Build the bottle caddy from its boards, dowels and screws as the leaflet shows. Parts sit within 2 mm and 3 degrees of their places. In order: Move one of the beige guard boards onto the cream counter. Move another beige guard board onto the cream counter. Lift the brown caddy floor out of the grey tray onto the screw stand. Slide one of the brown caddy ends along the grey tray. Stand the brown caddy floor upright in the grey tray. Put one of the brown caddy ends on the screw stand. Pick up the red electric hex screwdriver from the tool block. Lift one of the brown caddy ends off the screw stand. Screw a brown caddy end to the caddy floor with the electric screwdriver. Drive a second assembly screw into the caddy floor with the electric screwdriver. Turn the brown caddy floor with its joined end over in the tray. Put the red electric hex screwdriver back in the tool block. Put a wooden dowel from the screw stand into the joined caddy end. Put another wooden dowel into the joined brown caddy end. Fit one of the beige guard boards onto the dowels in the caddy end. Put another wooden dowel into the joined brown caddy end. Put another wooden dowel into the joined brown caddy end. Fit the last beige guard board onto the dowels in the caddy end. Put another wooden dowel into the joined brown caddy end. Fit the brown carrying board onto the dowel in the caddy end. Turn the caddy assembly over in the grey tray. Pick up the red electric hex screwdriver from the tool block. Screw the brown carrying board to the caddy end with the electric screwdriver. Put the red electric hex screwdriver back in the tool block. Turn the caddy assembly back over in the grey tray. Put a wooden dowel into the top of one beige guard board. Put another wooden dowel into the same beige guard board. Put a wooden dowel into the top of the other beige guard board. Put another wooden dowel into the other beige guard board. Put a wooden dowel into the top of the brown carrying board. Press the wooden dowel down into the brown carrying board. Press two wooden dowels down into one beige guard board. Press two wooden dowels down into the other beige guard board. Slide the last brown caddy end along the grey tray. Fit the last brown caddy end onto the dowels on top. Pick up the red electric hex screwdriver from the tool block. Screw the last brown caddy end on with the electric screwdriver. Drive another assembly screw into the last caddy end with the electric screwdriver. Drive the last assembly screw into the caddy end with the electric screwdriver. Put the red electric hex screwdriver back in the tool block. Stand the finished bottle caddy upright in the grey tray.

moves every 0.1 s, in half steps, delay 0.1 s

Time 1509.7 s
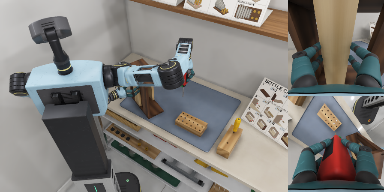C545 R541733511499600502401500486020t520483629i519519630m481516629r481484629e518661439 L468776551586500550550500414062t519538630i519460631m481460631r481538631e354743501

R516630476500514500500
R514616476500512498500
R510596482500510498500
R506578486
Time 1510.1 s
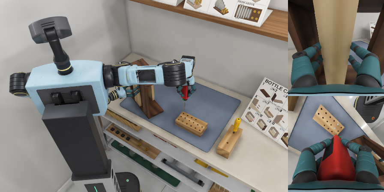C545 R544757507499600501400499494020t520483629i519519630m481516629r481484629e521664444 L468776551586500550550500414062t519538630i519460631m481460631r481538631e354743501

R502558492
R500542494
R500522496
hold
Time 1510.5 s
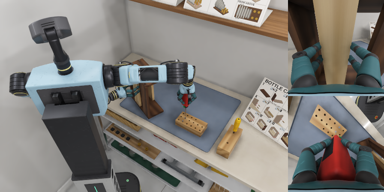C545 R545769506499600501400499496020t520483629i519519630m481516629r481484629e524667448 L468776551586500550550500414062t519538630i519460631m481460631r481538631e354743501

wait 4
R498496498
R498496500
hold
hold
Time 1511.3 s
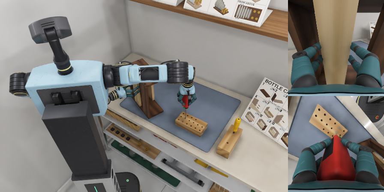C545 R546771506500600501400500496020t520483629i519519630m481516629r481484629e525667449 L468776551586500550550500414062t519538630i519460631m481460631r481538631e354743501

hold
R498500496
R498504496
R498508496502500502500
R498508496
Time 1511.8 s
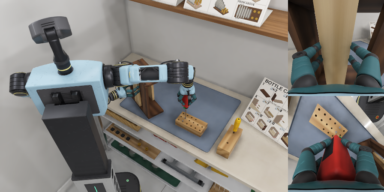C545 R546771506500600501400500496020t520483629i519519630m481516629r481484629e525667449 L468776551586500550550500414062t519538630i519460631m481460631r481538631e354743501

R496506498 Lt499462489i501557472m501557473r501445473
R496506498
R496508498
R498508496
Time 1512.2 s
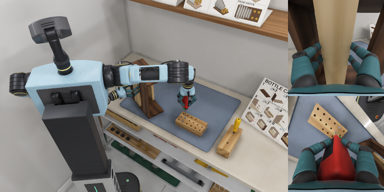C545 R545773506499600502400499496020t520483629i519519630m481516629r481484629e525668450 L468776551586500550550500414062t518538630i519460631m481460631r481538631e354743501

hold
hold
hold
hold
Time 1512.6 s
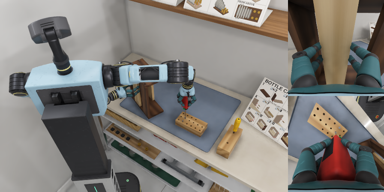C545 R545773506499600502400499496020t520483629i519519630m481516629r481485629e525668450 L468776551587500550550500413062t518538630i519460631m481460631r481538631e355743501

R500496498
R498486498
R498468498
R498452498
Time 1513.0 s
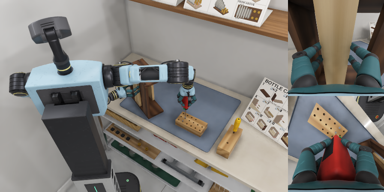C545 R546773506499600502400499496020t520483629i519519630m481516629r481484629e525668450 L468776551586500550550500414062t518538630i519460631m481460631r481538631e354743501

R496440496e486486474
R498438496e486488476
R498440496e486490476
R498450498
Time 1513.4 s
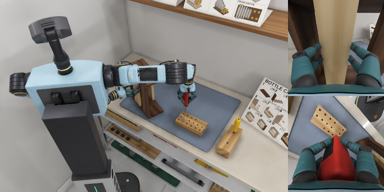C545 R545764506499600502400499496020t520483629i519519630m481516629r481485629e523665446 L468776551586500550550500414062t518538630i519460631m481460631r481538631e354743501

R498466498
R498482498
hold
hold
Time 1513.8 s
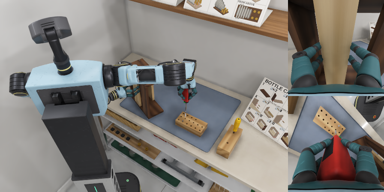C545 R545758506499600502400499496020t520483629i519519630m481516629r481485629e521664443 L468776551586500550550500414062t518538630i519460631m481460631r481538631e354743501

hold
R492484518502498502500
R486468540506496506500
R478454564510494510500
